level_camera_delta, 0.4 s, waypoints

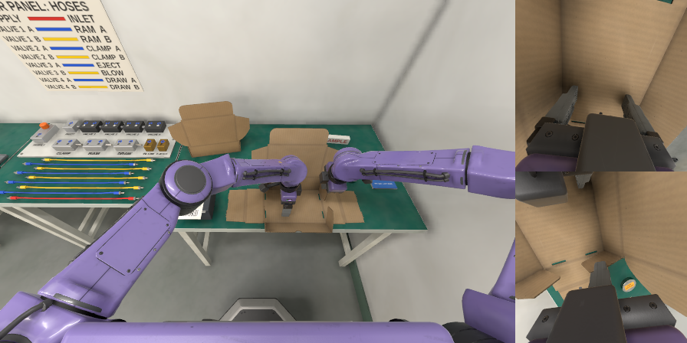R 255 615 417, 2 95 30, 1 -30 95, 0. L 106 684 383, 0 100 0, -1 0 -100, 83. Base. Head 0 52. Camera 699, 0 79 62, 100 0 0

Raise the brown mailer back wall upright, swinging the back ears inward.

R499512490514500502500 L481437471507500500457 E500499
